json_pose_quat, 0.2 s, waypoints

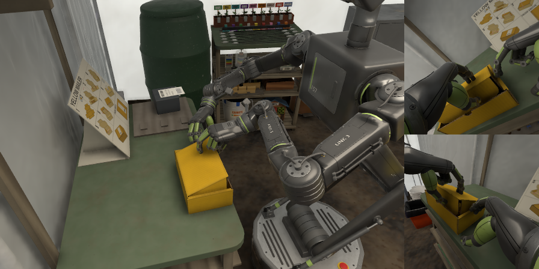R 466 -105 844, -1 62 -78, 83 44 34, 68, tips 15 5 125, 23 89 126, 6 89 125, -10 40 66, -21 39 60. L 475 -8 883, 42 -2 -91, -91 3 -42, 43, tips 15 -17 125, 24 -74 125, 6 -75 125, -10 -40 62, -21 -40 56. Base. Camera 639 728 1504, -15 -79 -59, -98 22 -3
{"right": {"position": [0.466, -0.105, 0.844], "rotation": [0.162, -0.444, -0.833, -0.288], "gripper": 0.068, "thumb": [0.015, 0.005, 0.125], "index": [0.023, 0.089, 0.126], "middle": [0.006, 0.089, 0.125], "ring": [-0.010, 0.040, 0.066], "little": [-0.021, 0.039, 0.060]}, "left": {"position": [0.475, -0.008, 0.883], "rotation": [0.148, -0.679, 0.701, -0.159], "gripper": 0.043, "thumb": [0.015, -0.017, 0.125], "index": [0.024, -0.074, 0.125], "middle": [0.006, -0.075, 0.125], "ring": [-0.010, -0.040, 0.062], "little": [-0.021, -0.040, 0.056]}, "base": [0.000, 0.000, 0.000]}

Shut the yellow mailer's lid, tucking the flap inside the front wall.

{"right": {"position": [0.463, -0.106, 0.832], "rotation": [0.172, -0.450, -0.834, -0.268], "gripper": 0.053, "thumb": [0.015, 0.005, 0.124], "index": [0.019, 0.074, 0.125], "little": [-0.021, 0.039, 0.059]}, "left": {"position": [0.477, -0.008, 0.881], "rotation": [0.147, -0.680, 0.701, -0.156], "gripper": 0.028, "thumb": [0.016, -0.025, 0.124], "index": [0.024, -0.072, 0.125], "middle": [0.006, -0.071, 0.124], "ring": [-0.010, -0.041, 0.059], "little": [-0.021, -0.040, 0.054]}}
